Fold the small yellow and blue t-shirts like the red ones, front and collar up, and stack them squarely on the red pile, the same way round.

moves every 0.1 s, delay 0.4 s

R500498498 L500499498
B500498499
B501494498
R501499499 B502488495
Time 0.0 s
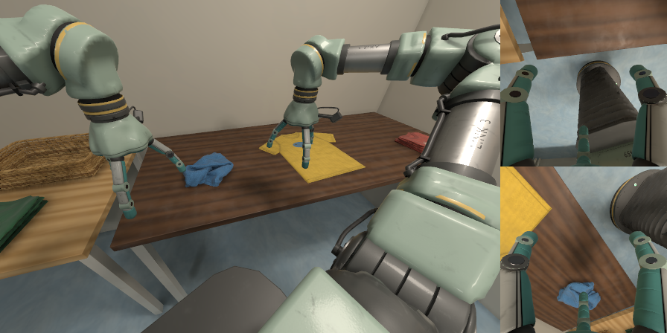C538 R535571362500600500422500437142t500418647i571541647m429541647e593510321 L442565317500600500578500563142t500582647i571459647m429459647e403516259 E461537

B503482493
B504475490
B505469488
B506464486
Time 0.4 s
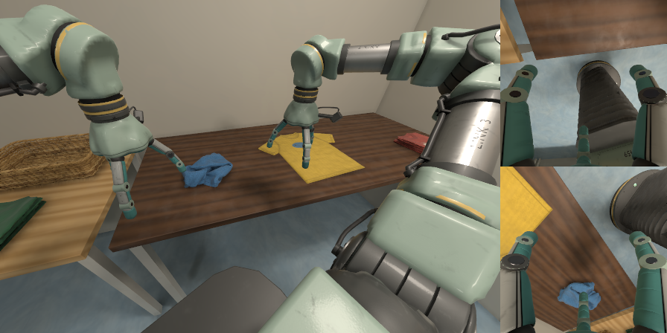C538 R536571363500600500422500437142t500418647i571541647m429541647e594510322 L442565317501600500578499563142t500582647i571459647m429459647e404516260 E461537

B507460484
B507455482
B507451481
B508446479
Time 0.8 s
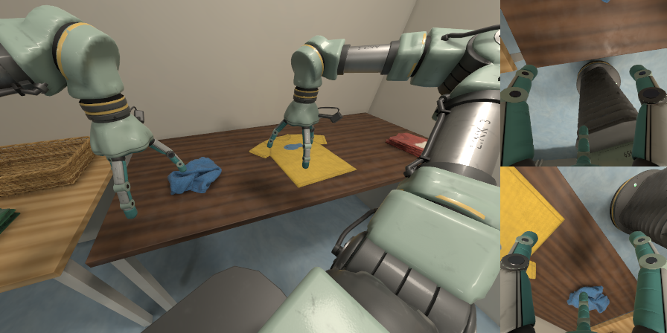C538 R536571363500600500422500437142t500418647i571541647m429541647e593510321 L442565317501600500578500563142t500582647i571459647m429459647e404516259 E461537

B509443477
B509440476
B509438476
B509436475
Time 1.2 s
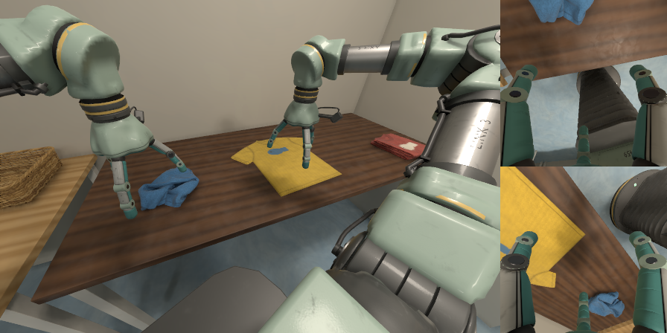C538 R536571363500600500422500437142t500418647i571541647m429541647e594510321 L442565317501600500578500563142t500582647i571459647m429459647e404516259 E461537

B509435474
R500498498 B510435474
B510435474
B510435475
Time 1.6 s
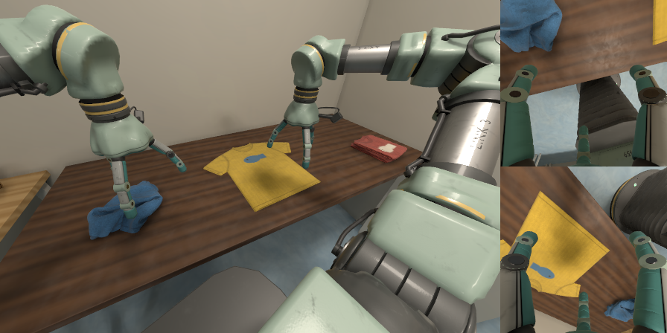C538 R536571362500600500422500437142t500418647i571541647m429541647e593510321 L442565317500600500578500563142t500582647i571459647m429459647e404515259 E461537

B509436475
B509438476
B509440476
B509443478
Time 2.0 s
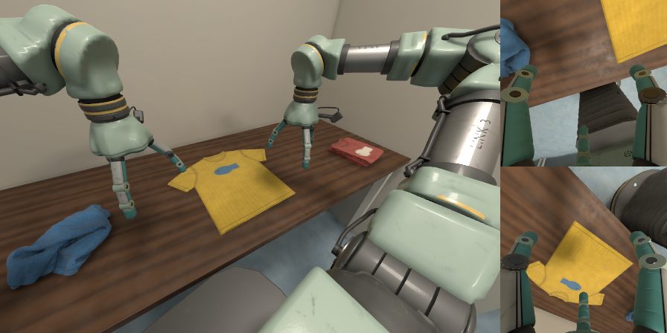C538 R536571362500600500422500437142t500418647i571541647m429541647e593510321 L442565317500600500578500563142t500582647i571459647m429459647e403515259 E461537

B508447479
B507451481
B507455482
B506460484
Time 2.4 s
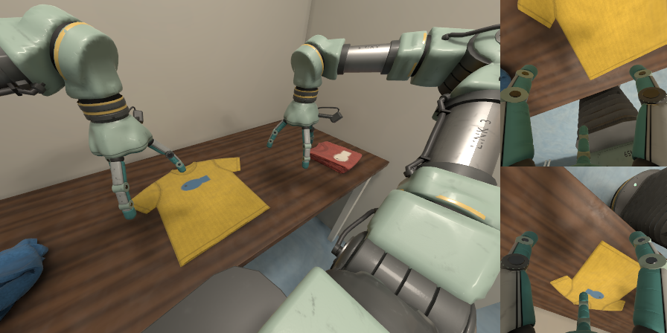C538 R535571362500600500422500437142t500418647i571541647m429541647e592510320 L442565317500600500578500563142t500582647i571459647m429459647e403515258 E461537

B505465486
B504471488
B504476491
B503482493
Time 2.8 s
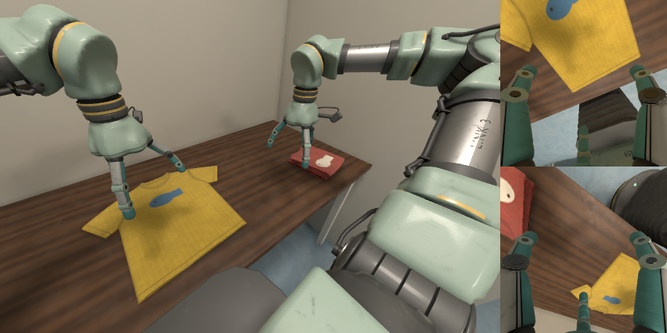C538 R535571362500600500422500437142t500418647i571541647m429541647e592509320 L442565317500600500578500563142t500582647i571459647m429459647e402515258 E461537

B502488495
hold
hold
hold
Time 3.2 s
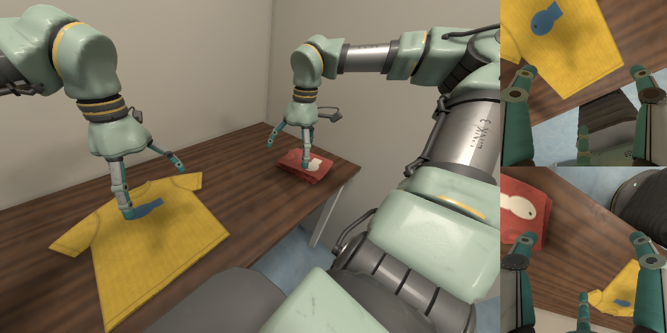C538 R535571362500600500422500437142t500418647i571541647m429541647e592509320 L441564317500600500578500563142t500582647i571459647m429459647e402515258 E461537

hold
hold
hold
hold
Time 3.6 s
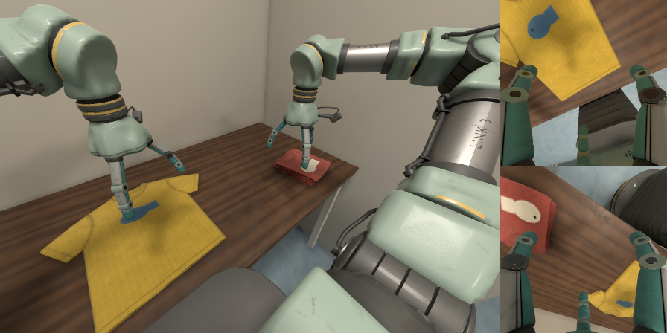C538 R535571362500600500422500437142t500418647i571541647m429541647e593509321 L442565317501600500578500563142t500582647i571459647m429459647e403516259 E461537

hold
hold
L495502499501497500500t500494500i495503500m505503500
L489505501502494500500t500488500i489506500m511506500
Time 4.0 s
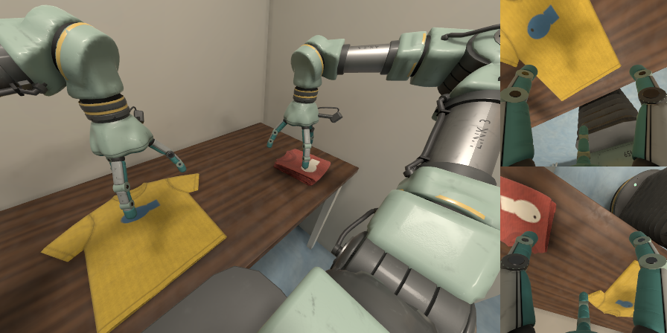C538 R536571362500600500422500437142t500418647i571541647m429541647e593510321 L442565317500600500578500563142t500582647i571459647m429459647e403516259 E461537

L481509503503489500500t500489500i490506500m510506500
R500499499 L475512504504486499500t500491500i491505500m509505500
L470515504504484499500t500494500i490506500m510506500
L467517505505482499500t500495500i490506500m510506500
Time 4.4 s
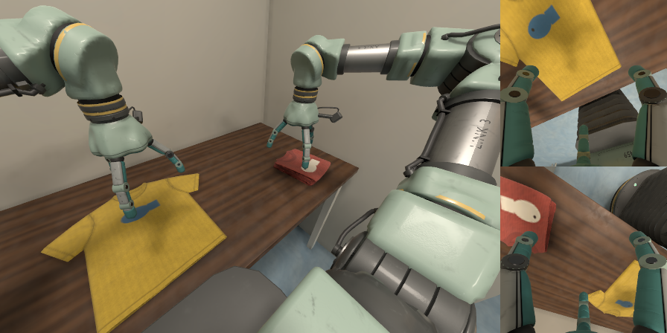C538 R535571362500600500422500437142t500418647i571541647m429541647e593510321 L440565317500600501576499565135t500575647i565462647m435462647e402516259 E461537

L466517505505481500500t500495500i491505500m509505500
L466517506505481500500t500493500i490506500m510506500
L466517506505481500500t500492500i490506500m510506500
L466517506505481500500t500492500i490506500m510506500
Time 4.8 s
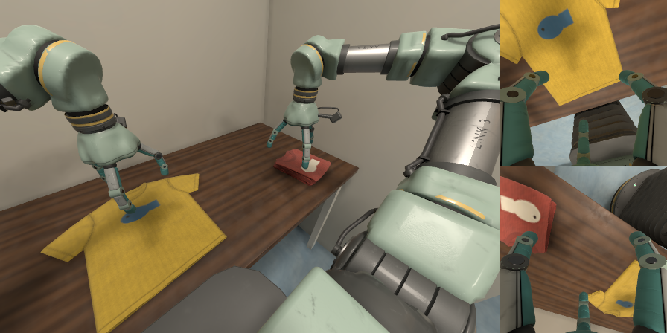C538 R535571362500600500422500437142t500418647i571541647m429541647e593510321 L431570320501600505563495578109t500565647i553470647m447470647e396521256 E461537

L466517505506480500500t500492500i490506500m510506500
L466517506506480500500t500491500i490506500m511506500
L466517506506481500500t500491500i489506500m511506500
L466517506505481499500t500489500i490506500m510506500
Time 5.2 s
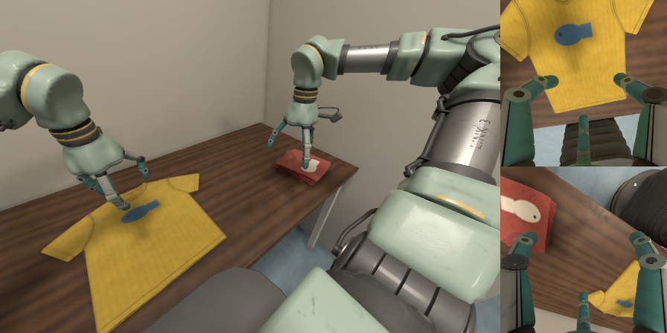C538 R536571362500600500422500437142t500418647i571541647m429541647e593510321 L419577322499599511543490590085t500556647i541476647m459476647e390527253 E461537

L466517506505481499500t500488500i495503500m505503500
L466517505505481499500t500488500i496502500m504502500
L466517506505481500500t500494499i498501499m502501499
L466517506505480500500t500492497i487507495m513507495
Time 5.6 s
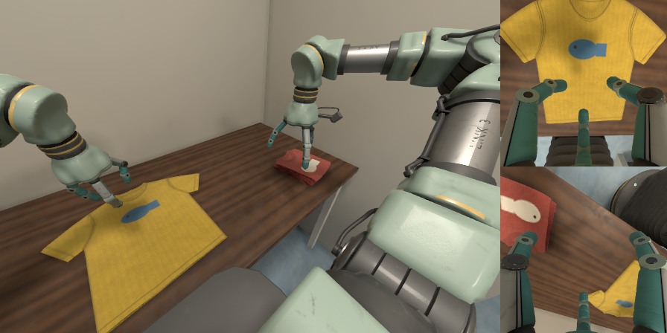C538 R536571362500600500422500437142t500418647i571541647m429541647e593510321 L409582325497599516524485596062t500546647i531482647m470483647e386531250 E461537

L467517506506481500500t500496500i499501500m501500500
L466517506506481500500t500494499i494504498m506504498
L466517506506481500500t500486496i486508494m514508494
L466517506505480500500t500499500i501499500m499500500
